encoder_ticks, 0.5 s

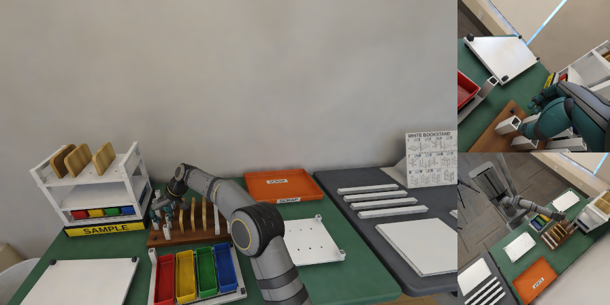R joints -14 48 22 61 20 57 -73, 515 330 876, 0 0 -100, 0 100 0, 27, tips 13 19 105, 18 59 105, 3 59 105. Torso joints 444. Base. Camera 29 148 1440, 85 -10 -52, -12 -99 0
1893,2589,2293,2745,2280,2699,1223,27,13,19,105,18,59,105,3,59,105,444,0,0,2048

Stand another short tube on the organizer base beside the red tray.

1887,2628,2274,2778,2310,2644,1166,27,13,19,105,18,59,105,3,59,105,444,0,0,2048
